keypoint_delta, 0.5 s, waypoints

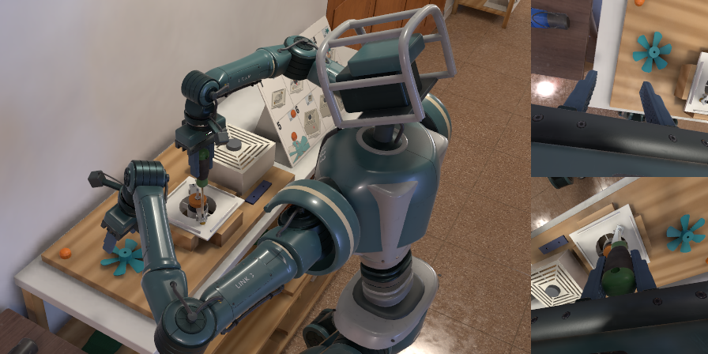R -87 977 1217, 1 100 0, -67 1 -75, 31. L -235 994 1001, -31 93 20, 53 0 85, 60. Base. Camera 1220, 4 63 77, 100 -6 0

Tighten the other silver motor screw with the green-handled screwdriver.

R504503502505500443489500551 L500500500 B500500500
